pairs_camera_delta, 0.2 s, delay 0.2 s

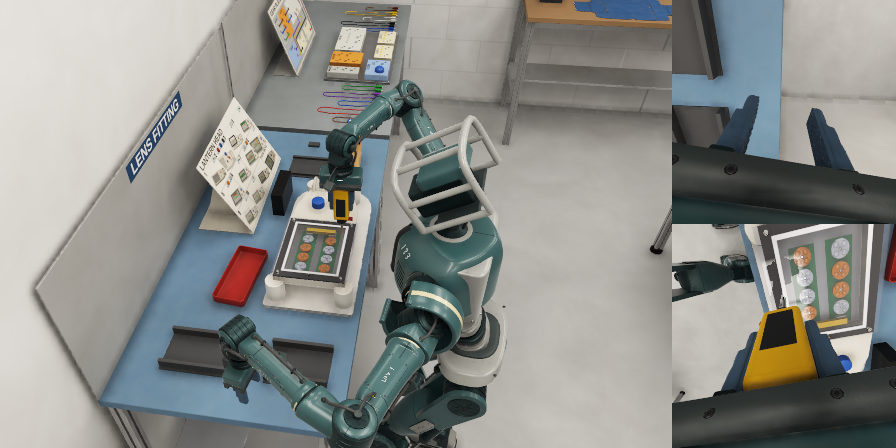R 15 -52 1628, 2 72 69, -99 -8 11, 42. L -198 375 1351, 2 72 69, -35 65 -67, 50. Base. Camera 1364, -2 -73 -68

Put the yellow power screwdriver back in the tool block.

R: position x=+6 y=-75 z=+65 rotation rx=+0.4 ry=-0.1 rz=-0.2 grip=-10 | L: position x=+0 y=+0 z=+0
